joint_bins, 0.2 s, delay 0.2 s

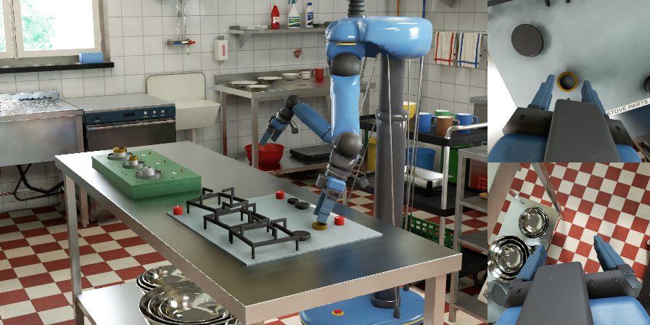R joints 26 -14 140 0 -91 0, 396 -368 35, 51 -25 -82, -43 -90 0, 94. L joints 89 43 67 21 -106 -75, 170 811 48, 35 5 -94, 13 -99 0, 55. Torso joints 610. Base. Camera 202 2724 650, 10 -97 -23, -100 -10 -1

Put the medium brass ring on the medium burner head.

128 128 128 128 128 128 255 128 127 125 128 132 126 150 128 128 128 128
